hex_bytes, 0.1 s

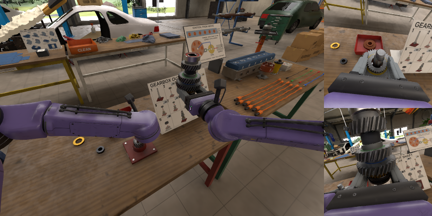R 96 263 452, -36 -2 93, 93 0 36, 58. L -118 396 439, -33 53 78, 92 0 39, 54. Base. Camera 618, 0 62 78, 100 0 0

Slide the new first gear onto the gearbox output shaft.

8008008008008008008AE74080287A800800800885800800800
